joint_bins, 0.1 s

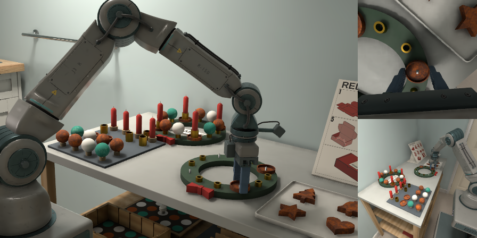R joints 15 38 -37 95 27 56 -14, 467 -352 34, 1 0 -100, -74 -67 0, 51. Torso joints 394. Base. Camera -449 -787 491, 79 55 -28, 58 -82 3

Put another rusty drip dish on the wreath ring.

128 128 128 128 128 128 128 107 128 128 128 128
